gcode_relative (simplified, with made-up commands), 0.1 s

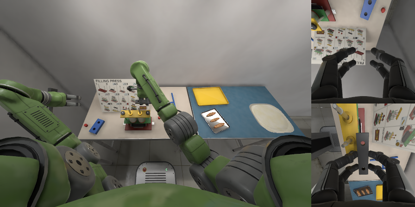R 504 68 1111, 1 -1 -100, 100 -1 1, 20, tips 19 -18 146, 18 18 146, -18 18 145, -18 -18 145. L 443 461 1195, 50 -1 -87, 0 100 0, 36, tips 18 26 146, 18 -26 146, -18 -26 146, -18 26 147. Base. Camera 105 2 1672, 56 0 -83, -1 -100 0

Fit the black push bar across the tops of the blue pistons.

T1 G91 G1 X-11.0 Y15.6 Z5.7 A0.2 B0.0 C0.1 S4.7
T2 G91 G1 X0.0 Y0.0 Z0.0 A0.0 B0.0 C0.0 S36.0
